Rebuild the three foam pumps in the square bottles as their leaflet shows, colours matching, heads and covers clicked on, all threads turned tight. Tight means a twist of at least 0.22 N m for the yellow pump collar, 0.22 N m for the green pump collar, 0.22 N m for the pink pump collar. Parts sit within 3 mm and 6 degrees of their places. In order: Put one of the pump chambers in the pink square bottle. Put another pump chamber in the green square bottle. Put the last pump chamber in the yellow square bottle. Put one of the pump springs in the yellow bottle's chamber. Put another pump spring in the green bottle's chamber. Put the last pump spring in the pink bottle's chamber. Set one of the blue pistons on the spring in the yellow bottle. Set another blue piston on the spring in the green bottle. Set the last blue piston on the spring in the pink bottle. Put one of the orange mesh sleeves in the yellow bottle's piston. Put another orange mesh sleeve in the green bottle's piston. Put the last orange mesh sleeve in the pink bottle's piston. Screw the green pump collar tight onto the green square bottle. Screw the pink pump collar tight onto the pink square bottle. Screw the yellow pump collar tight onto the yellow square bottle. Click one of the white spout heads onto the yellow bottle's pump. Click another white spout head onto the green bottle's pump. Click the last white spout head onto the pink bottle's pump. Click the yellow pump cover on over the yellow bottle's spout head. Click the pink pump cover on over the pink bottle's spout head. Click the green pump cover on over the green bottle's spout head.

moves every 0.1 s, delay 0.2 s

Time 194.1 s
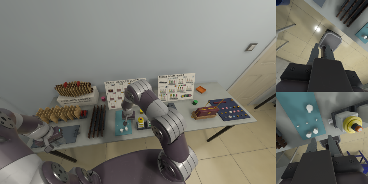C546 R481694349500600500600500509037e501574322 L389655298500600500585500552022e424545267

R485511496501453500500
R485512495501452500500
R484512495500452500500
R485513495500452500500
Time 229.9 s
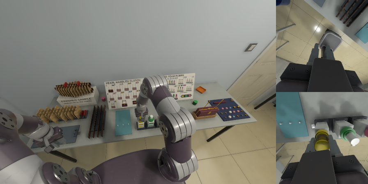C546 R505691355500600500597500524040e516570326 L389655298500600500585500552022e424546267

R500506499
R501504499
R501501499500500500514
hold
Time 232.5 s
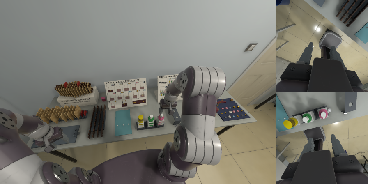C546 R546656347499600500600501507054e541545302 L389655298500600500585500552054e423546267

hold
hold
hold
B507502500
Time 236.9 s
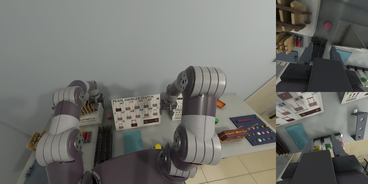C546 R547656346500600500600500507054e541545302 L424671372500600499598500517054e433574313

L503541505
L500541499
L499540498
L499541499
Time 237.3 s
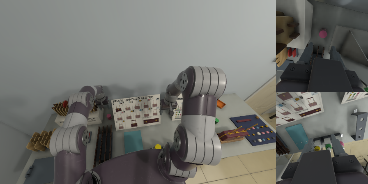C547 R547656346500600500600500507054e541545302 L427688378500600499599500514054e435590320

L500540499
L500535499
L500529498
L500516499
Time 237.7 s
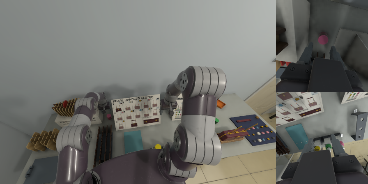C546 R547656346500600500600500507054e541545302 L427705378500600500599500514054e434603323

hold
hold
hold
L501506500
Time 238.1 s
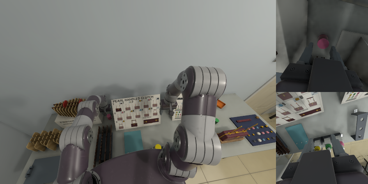C546 R547656346500600500600500507054e541545302 L427711378500600500599500514054e434610324

L502514502
L502521501
L501523500
L500522499
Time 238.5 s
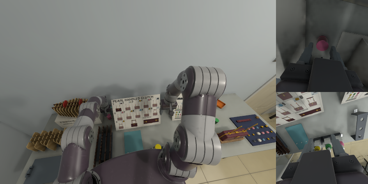C546 R547656346500600500600500507054e541545302 L428716379500600500599500514054e435616324

L500519499
L500510499
L500503499
hold
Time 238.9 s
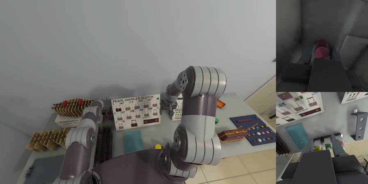C546 R547656346500600500600500507054e541545302 L428724379500600500599500514054e435624324

hold
L500499499500500500483
hold
hold
hold
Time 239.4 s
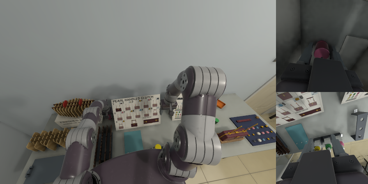C546 R547656346500600500600500507054e541545302 L428724379500600500599500514039e435624324

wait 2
L498485498500500500497
L497470498
L496459499
L497454498
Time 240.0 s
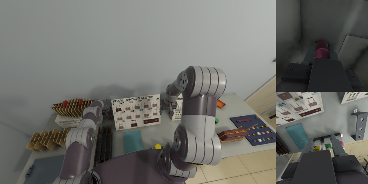C547 R547656346500600500600500507054e541545302 L428720379500600500599500514039e435618324

L498451499
L499452498
L499451499
L500452499
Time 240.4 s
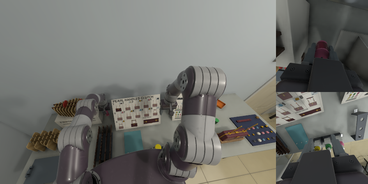C546 R547656346500600500600500507054e541545302 L426704379500600501599500514039e434605323

L500452499
L501451498
L503450495
Re500501501 L507450491e504461489
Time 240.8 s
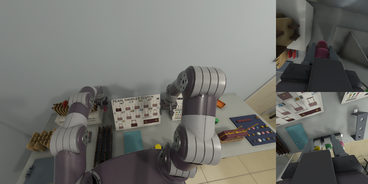C546 R547656346500600500600500507054e541545302 L426682379500600501599500514039e435586319

L515455483
L524462474
L531474467
L535484463
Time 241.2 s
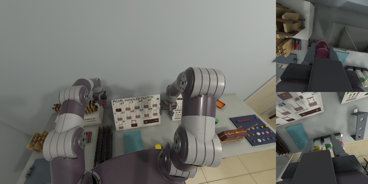C546 R547657346500600500600500507054e541546302 L431664374500600501599500514039e439570312

L536495461
L536502461
L536508461
L535512462
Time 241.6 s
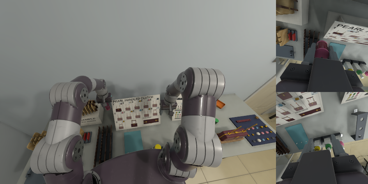C546 R547657346500600500600500507054e541546302 L445659359499600501599500514039e446559302

L534516462
L533520463
L531525466
L528528469
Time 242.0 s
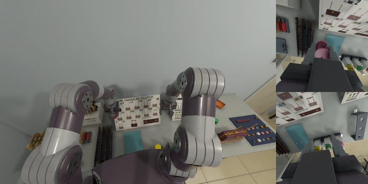C546 R547657347500600500600500507054e541546302 L460665344499600501599500514039e454556297

L520526477
L512521486
L505513493
L501505496
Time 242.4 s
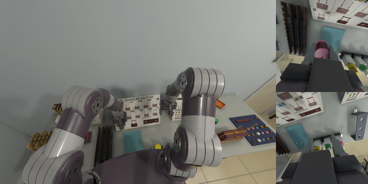C546 R547657347500600500600500507054e541546302 L470676333500600500599500514039e460560298

hold
hold
hold
B498496500
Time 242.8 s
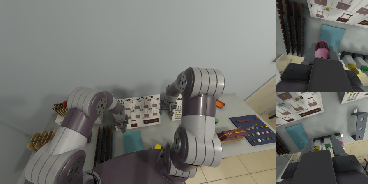C546 R547657347500600500600500507054e541546302 L471679332500600500599500514039e460561298

B494488500
B489479500
B484472500
B480464500
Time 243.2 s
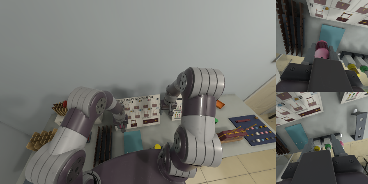C547 R547657346500600500600500507054e545546301 L472679332501600500599499514039e464561297

B477457500
B474451500
B471446500
B469442500
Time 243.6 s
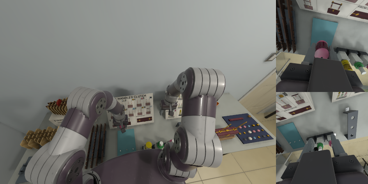C546 R547657346500600500600500507054e542546302 L471678332500600500599500514039e461561298

B467439499
B466437499
B466437500
B467438500
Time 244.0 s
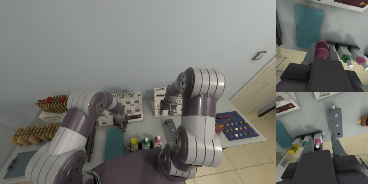C546 R547657346500600500600500507054e545546301 L471679332500600500599500514039e464561297

B468441500
B470445500
B472448500
B475454499
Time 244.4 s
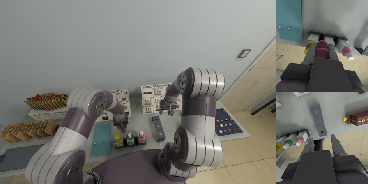C546 R546657347500600500600500507054e544546301 L471679332500600500599500514039e463561297

B479460499
B483468500
B487476500
B491484500
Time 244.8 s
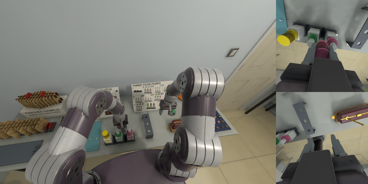C546 R546657347500600500600500507054e540546302 L470678332500600500599500514039e459561299

B496493500
hold
hold
hold
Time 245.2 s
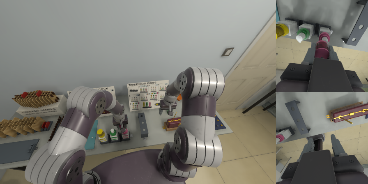C546 R546657347500600500600500507054e539546302 L470678332500600500599500514039e459561298

hold
hold
hold
hold
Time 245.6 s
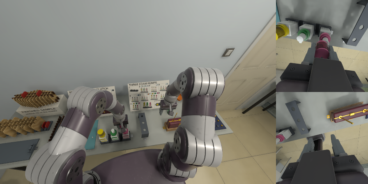C546 R547657347500600500600500507054e541546302 L471679332500600500599500514039e460561298

hold
Re499505495 L504505500500500500492e503508499
L509512500
L507516500
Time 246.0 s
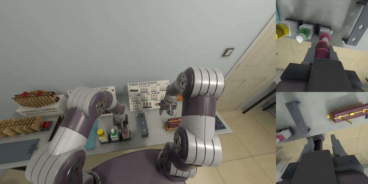C546 R547657347500600500600500507054e541546302 L471679332500600500599500514039e461562298

L503516500
L499517500500500500492
L499516501
L499515500
